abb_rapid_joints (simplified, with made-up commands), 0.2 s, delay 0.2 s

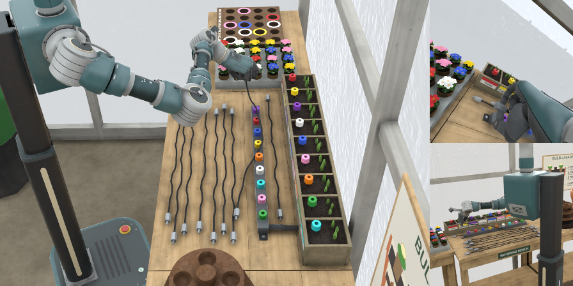R joints 56 16 -72 85 8 -91 95, 638 -1 122, 22 0 -97, 83 -52 19, 2, tips 18 34 106, 20 58 107, 7 45 63, -10 44 56, -22 42 51. Torso joints 763. Base. Camera -40 -1353 1192, 28 69 -67, 92 -40 -3
MoveAbsJ [56.0,15.5,-72.2,85.3,8.2,-91.1,94.8], v10, fine, tool0;
g_MoveTo 2.2;
Set_thumb [18.4,34.4,105.9];
Set_index [19.9,58.1,107.4];
Set_middle [6.5,45.2,62.9];
Set_ring [-9.9,43.6,56.0];
Set_little [-21.8,41.9,50.7];
Set_torso [762.5];
Set_base [0.0,0.0,0.0];

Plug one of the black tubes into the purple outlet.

MoveAbsJ [47.5,12.4,-66.2,78.9,6.0,-81.9,112.2], v200, fine, tool0;
g_MoveTo 0.0;
Set_thumb [20.6,53.1,95.4];
Set_index [22.1,40.6,96.3];
Set_middle [6.5,45.2,63.0];
Set_ring [-10.2,43.1,55.6];
Set_little [-22.1,41.9,50.9];
Set_base [-0.1,0.0,0.0];
